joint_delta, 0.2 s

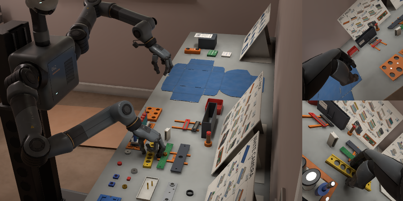R joints 34 51 -52 120 26 -74 61, 553 -109 856, 0 1 -100, 99 14 0, 42, tips 17 17 124, 26 76 125, 6 76 124, -13 40 66. L joints 83 120 -87 123 -87 45 -159, 468 333 1011, 1 0 -100, -100 5 -1, 20, tips 17 -28 124, 25 -65 125, 6 -65 125, -13 -40 67. Torso joints 612. Base. Camera 983 -1344 1789, -29 83 -47, 95 31 -3

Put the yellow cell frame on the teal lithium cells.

R500499499498499502500499t500502500i500499500m500499500r500500499 L500499500499500500500501t500500500i500500500m500499500r500500500 B500500500
